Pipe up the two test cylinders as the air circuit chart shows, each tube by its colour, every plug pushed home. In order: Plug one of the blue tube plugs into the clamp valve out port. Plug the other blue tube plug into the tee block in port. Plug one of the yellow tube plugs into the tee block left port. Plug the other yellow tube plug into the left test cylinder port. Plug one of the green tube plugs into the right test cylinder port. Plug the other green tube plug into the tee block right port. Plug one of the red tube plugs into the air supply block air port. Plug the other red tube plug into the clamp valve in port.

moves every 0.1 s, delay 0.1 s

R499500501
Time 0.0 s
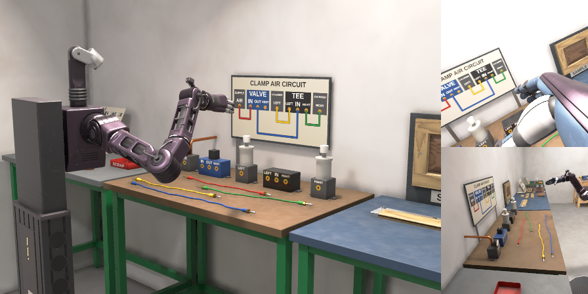C509 R496534731496538592599487510081t513490603i518589604m503590605r489590602l476588586e455573650

B500501502
B500505509
B499510518
B499515527
B498519534
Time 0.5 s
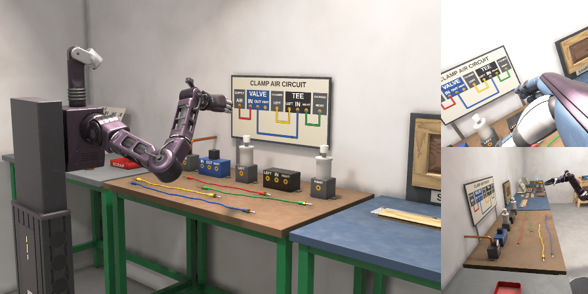C509 R493534738492538592598487514081t513490603i518589604m503590605r489590602l476588586e455573654

R499499502 B498523543
B497527550
B496531557
B496534562
B496537569
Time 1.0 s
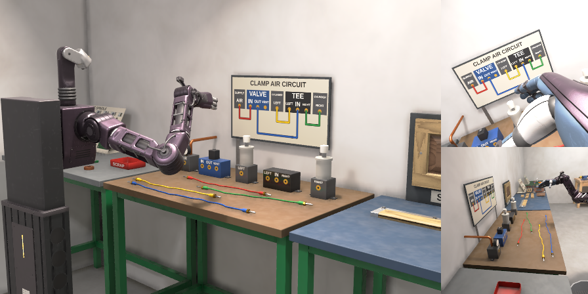C509 R476534772475538589594487532081t513490603i518589604m503590605r489590602l476588586e455572679

B495539572
B494541576
B494543579
B494544580
B494544581
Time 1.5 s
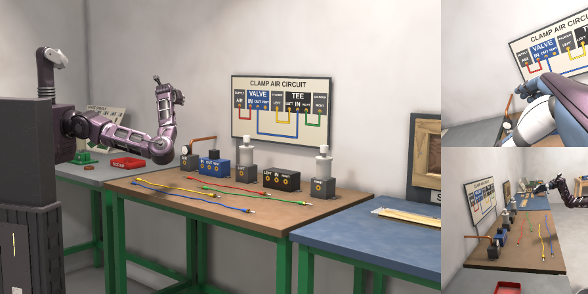C509 R438534817451538578581487557081t513490603i518589604m503590605r489590602l476588586e444573721

B494543580
B494542578
B495542578
B495541574
B495539571
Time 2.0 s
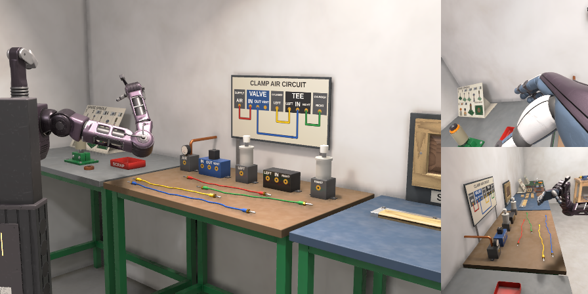C509 R386534850430538560560487579081t513490603i518589604m503590605r489590602l476588586e420573760

B496535564
B496531558
B496528553
B497525546
B498521538
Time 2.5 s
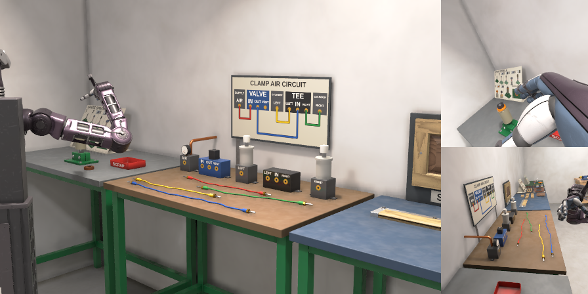C509 R341534863418538542541487590081t513490603i518589604m503590605r489590602l476588586e394573785

B499516529
B499511521
B500507512
hold
hold
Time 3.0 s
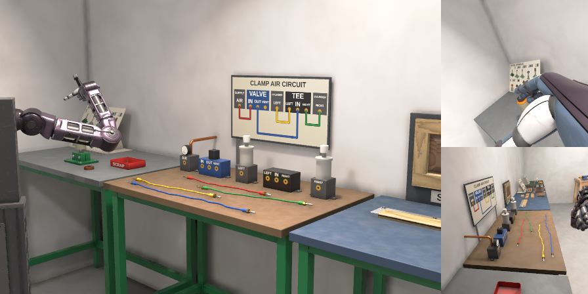C509 R324534866415538535533487594081t513490603i518589604m503590605r489590602l476588586e381573794

hold
hold
hold
hold
hold
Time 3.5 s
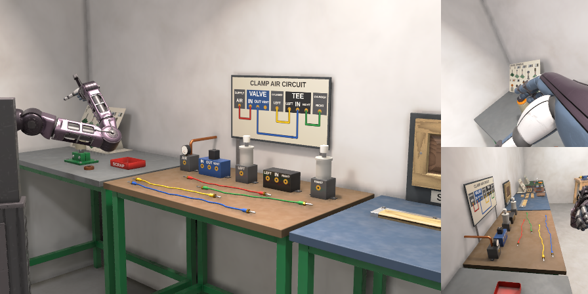C509 R324534866415538535533487594081t513490603i518589604m503590605r489590602l476588586e381573794

hold
R498500500
R496500501500500498500
R494501502500500496500
R491503503500500494500e501494503
R489505504501500492500e501491503
R488506505501500490500e502487503
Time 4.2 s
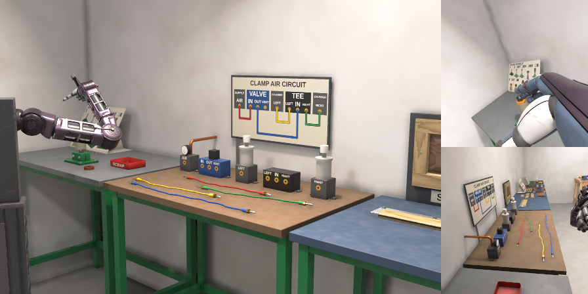C509 R322535867417542535532485594081t513490603i518589604m503590605r489590602l476588586e381570795

R487508506500501488500e503484503
R488511506500502486500e503479502
R491513507501502484500e504477499
R495516507501503482500e504476498
R500518506501504481500e504474496
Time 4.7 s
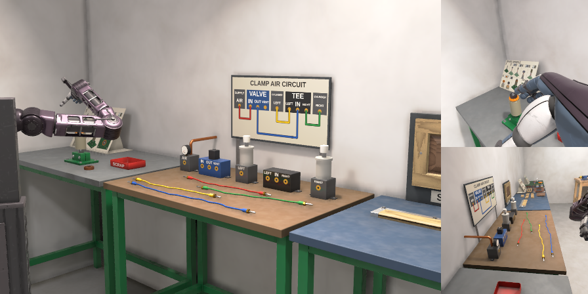C509 R317541870430560538529477593081t513490603i518589604m503590605r489590602l476588586e383559796

R506519505501505480500e504472491
R514521504500506479500e504469489
R522522502500507479500e504471484
R531522499500508480500e504472478
R540522496499509480500e504473473
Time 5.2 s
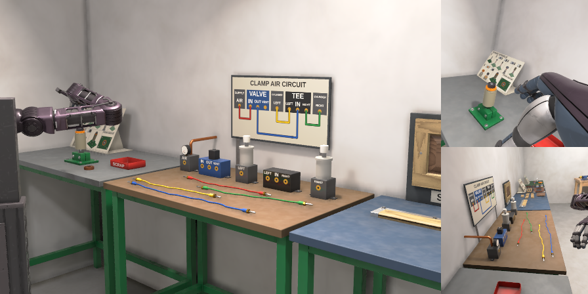C509 R324552873460581544527465590081t513490603i518589604m503590605r489590602l476588586e385544790

R547523491498511480500e504475469
R552523485498512482500e502478466
R556522479497512484500e501482462
R558523473496512486500e500488461
R558524467495513488500e499491459
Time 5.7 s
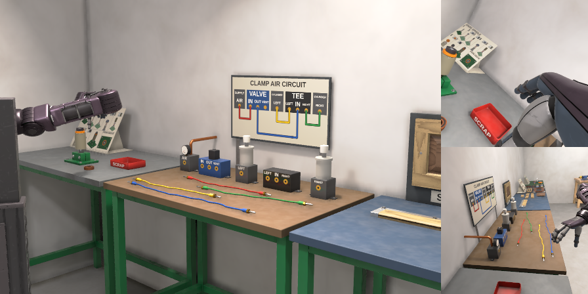C509 R351565867498589546531457585081t513490603i518589604m503590605r489590602l476588586e386532773

R555525462495513490500e497494459
R550526459494513493500e496498460
R545527456494513495500e495503461
R538528455494512497500e494506462
R531529455495510499500e492508465
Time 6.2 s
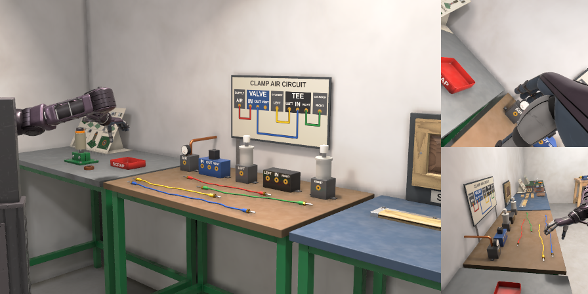C509 R381578847522591536543458580081t513490603i518589604m503590605r489590602l476588586e385530751

R524529457495509500500e492509467
R517527460496509501500e492510471
R510525465496508502500e492510477
R506523470496506503500e493510479
R503519476497505503500
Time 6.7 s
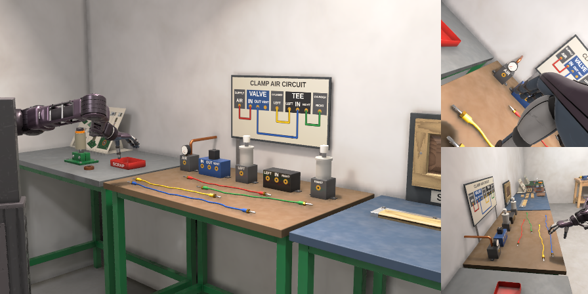C509 R394593824526593525557464574081t513490603i518589604m503590605r489590602l476588586e380535733

R501515482498504503500
R500511488
R499506494499501501500
hold
R499500500
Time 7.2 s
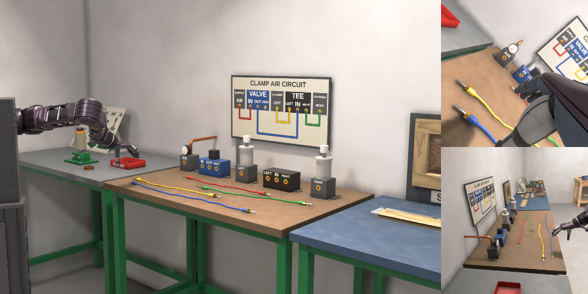C509 R395601814524595520562469572081t513490603i518589604m503590605r489590602l476588586e378538727

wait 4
R498500501
R497499501
hold
hold
R499500501
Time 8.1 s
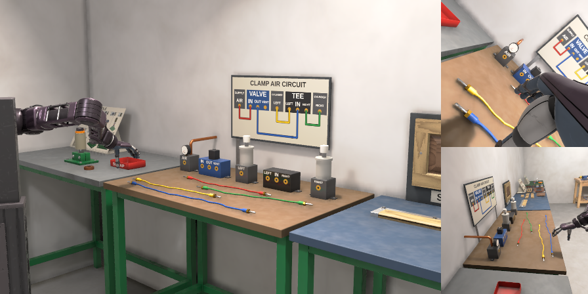C509 R395601814523595520563469572081t513490603i518589604m503590605r489590602l476588586e378538727

hold
R499503501t500510501i500490501m500489500r500489500l500492504
R499510501t500512501i500488501m500488500r500488500l500491504
R499517501t500514500i500487500m500488500r500489500l500492504
R499522501500500499500t500511500i500489500m500488500r500489500l501493503
R499523501t500513500i500488500m500488500r500488500l501483502
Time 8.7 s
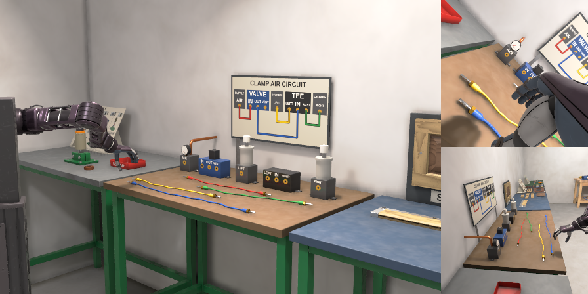C509 R395606814524595520563469572059t513504604i518575605m503576605r490577602l476579590e379541728

R499519501t500514500i500488500m500488500r500488500l500490501
R499512500t500504500i500497500m500497500r500494500l500494499
R498505500t502521495i500490498m500494498r500494500l500497499
Rt500503500i500496500m500495500r500495500l500495500
Rt500500501
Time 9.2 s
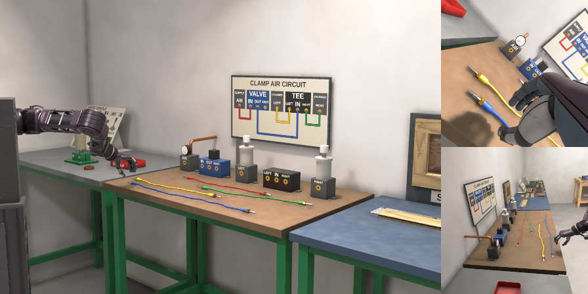C509 R395613814524595520562469572024t513524603i518559605m503563604r490562602l477564591e380548729

R499500501t500506499i500495499m500498500
R500502504499500502500t500498500i500500501m500499500
R504506509497501505500i500501500
R508510515494501508500
R511513520491501511500i500501500
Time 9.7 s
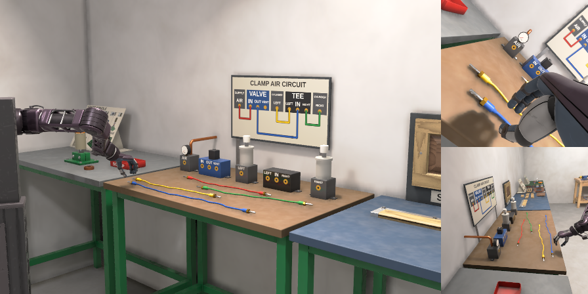C509 R396615817519597517564474572025t513521604i518558605m503559605r490560602l477561592e381547731

R512516522491501513500
R511519522492501513500
R508520517494500510500
R504519509496500505500
R501514503
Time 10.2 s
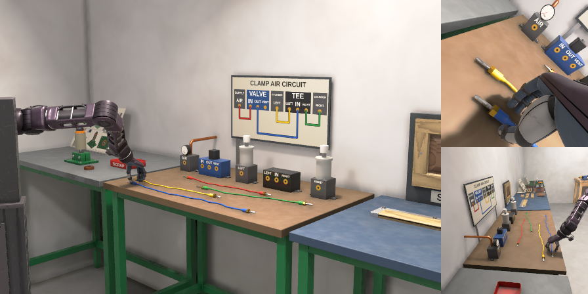C509 R402625826499600503568499573027t513520604i518559605m503559605r490560602l477561592e387542751

hold
hold
hold
Rt500503501i500495500m500496501r500495500l500495500
R498501500499499500500
Rt500504500i500494500m500495500r500494500l500495500
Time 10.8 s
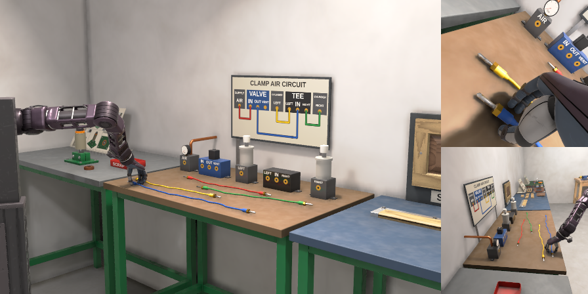C509 R402627827499600502568499573026t513520604i518558606m503558605r490558602l477560592e388544754

Rt500506500i500494500m500494500r500494500l500495500
R498501500500500500500i500494500m500494500r500494500l500495500
Rt500507500i500494500m500495500r500494500l500495500
R499502500t500507500i500494500m500494500r500494500l500495500
Rt500504500i500497500m500494500r500494500l500495500
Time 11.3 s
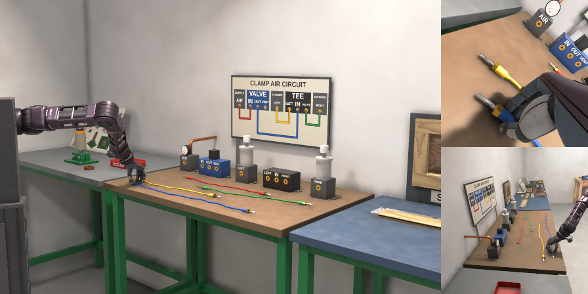C509 R401627826498600502567500574013t512524605i518549606m503550606r490549603l477552592e388543754

Rt500503499i500499499m500494500l500494500
Rt500505499i500498499m500498500r500494499l500494500
R499502500t501514496i499492497m500498498r500495499l500494500
R499500500t502522493i499488496m500497497
R499492500502500498500t502526490i499486495m500495497
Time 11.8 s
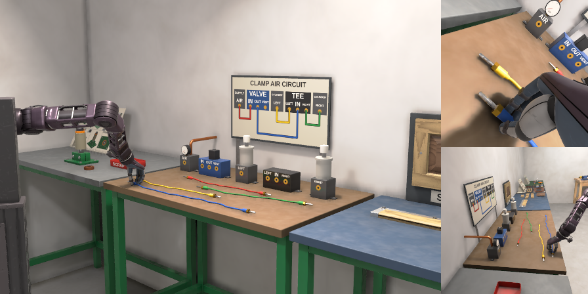C509 R401627826498600502567500574009t513524606i518547606m503545606r489542603l476543592e388543754

R499483500504500496500t502525491
R497480498507500492500
R496481498511500488500
R496483499513500487500m501495498r501497499
R497485499512500488500
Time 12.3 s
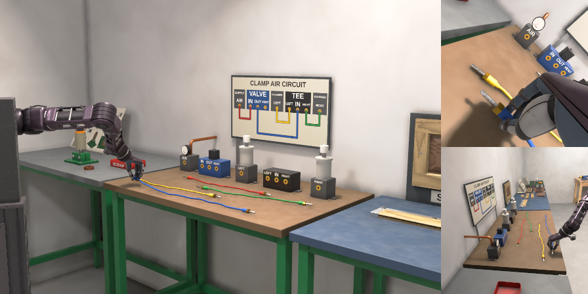C509 R401620826509599512567485573007t513527605i517548606m503545605r489542603l476541592e386545746

R497488500509500490500
R498491501507500492500
hold
R498499500501500499500
hold
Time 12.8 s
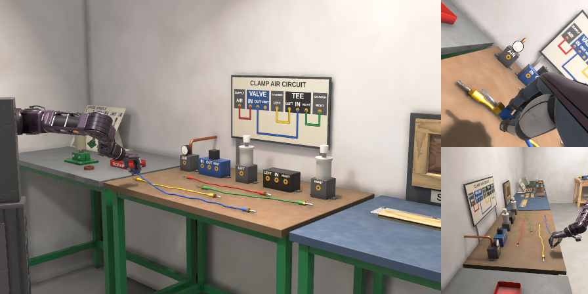C509 R401614826525593527562463569007t513527605i518548607m503544605r489542603l476541592e384552737

hold
hold
hold
hold
hold
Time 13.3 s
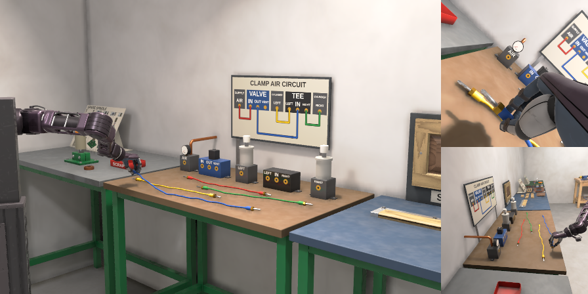C509 R401614826525593527562463569007t513527605i518548607m503544605r489542603l476541592e384552737

hold
hold
hold
hold
hold
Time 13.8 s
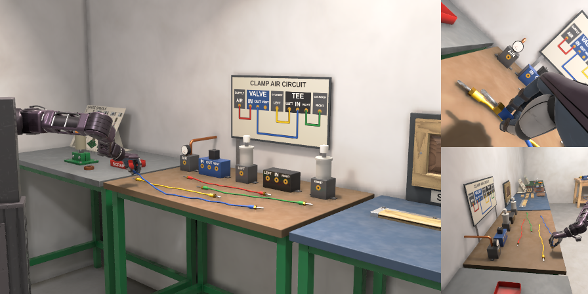C509 R401614826525593527562463569007t513527605i518548607m503545605r489542603l476541592e384552737

hold
hold
hold
hold
hold
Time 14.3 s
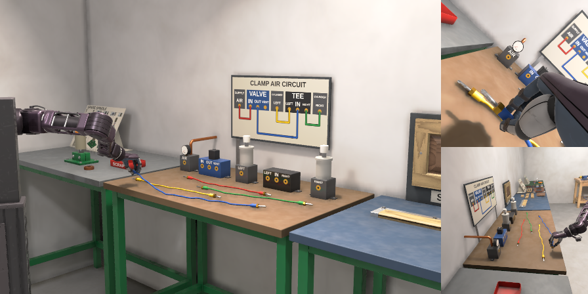C509 R401614826525593527562463569007t514527605i518548607m503544605r489542603l476541592e384552737

hold
hold
hold
hold
hold
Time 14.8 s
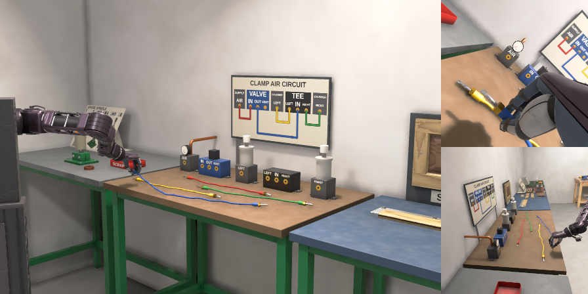C509 R401614826525593527562463569007t514527605i518548607m503544605r489542603l476541592e384552737

hold
hold
B503497498
B510490492
B520481485
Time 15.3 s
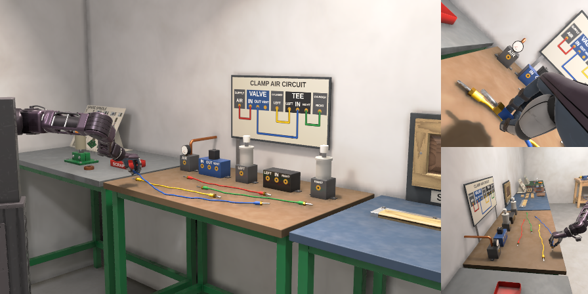C509 R401614826525593527563463569007t514527605i518548607m503545605r489542603l476541592e384552738

R501502504 B529473478
B535466473
B540461470
B543457467
B544457466
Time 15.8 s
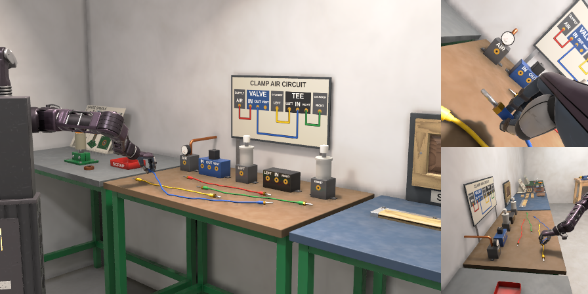C509 R420614835527593525568463563007t514527605i518548607m503545605r489541603l476541592e395552748

B543458467
B540461470
B535465473
B528472478
B520480484
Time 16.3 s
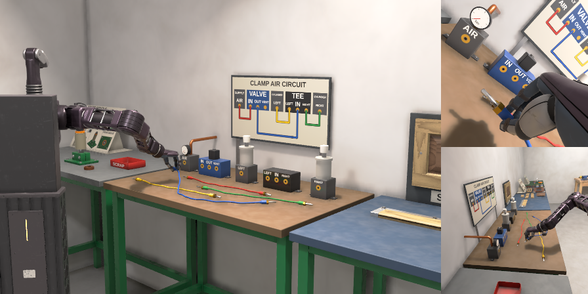C509 R447614845530593521575463555007t514527605i518548607m503545605r489541603l476541592e411552761

B512489491
hold
hold
hold
hold
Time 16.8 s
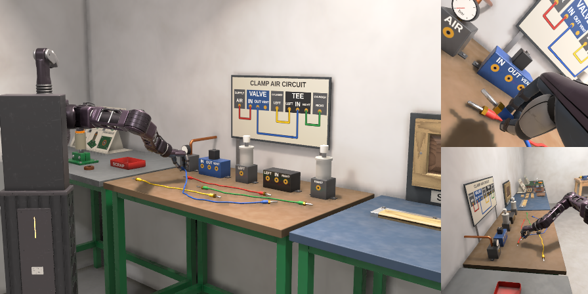C509 R453614846531593521577463552007t514527605i518548607m503545605r489541603l476541592e416552764

hold
hold
hold
hold
hold
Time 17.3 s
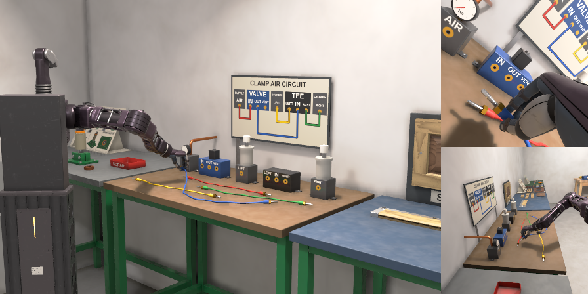C509 R454614846530593521577463552007t514527605i518548607m503545605r489541603l476541592e416552764

hold
hold
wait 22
R501498502500504503500
R504496503500509506500
R506495505500513508500
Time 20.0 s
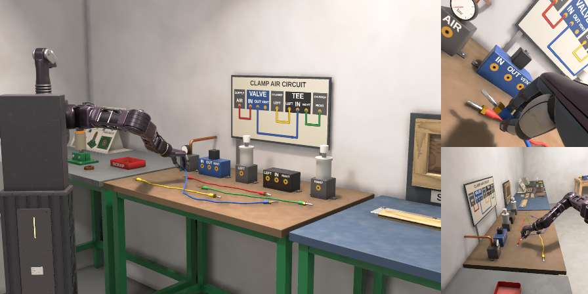C509 R454614846529593520579465550007t514527605i518548607m503544605r489541603l476541592e416552765

R508494506500517510500
R509495507500519511500
R509495507500520512500
R508496506500520512500
R508498506500520512500
